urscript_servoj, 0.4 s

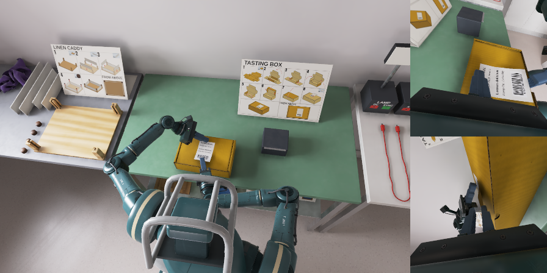R joints 67 -1 -107 111 162 80 -170, 378 192 106, 79 58 -17, -19 -3 -98, 14. L joints 42 61 -43 93 118 -64 114, 494 230 96, 19 -81 -56, -98 -22 -1, 0. Torso joints 355. Base. Camera -33 -131 1220, 42 29 -86, 42 -90 -9
servoj([1.1744, -0.0253, -1.8717, 1.9322, 2.8254, 1.3949, -2.9720]) # right
rq_move(222) # right
servoj([0.7395, 1.0635, -0.7565, 1.6167, 2.0656, -1.1148, 1.9871]) # left
rq_move(255) # left
set_torso([0.355])
set_base([0.000, 0.000, 0.0000])

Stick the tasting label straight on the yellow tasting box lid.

servoj([1.3339, 0.1718, -2.0560, 2.0806, 2.6376, 1.0701, -2.7130]) # right
servoj([0.7415, 1.0623, -0.7629, 1.6181, 2.0570, -1.1177, 1.9934]) # left
rq_move(252) # left
set_torso([0.354])
set_base([0.000, 0.000, 0.0002])
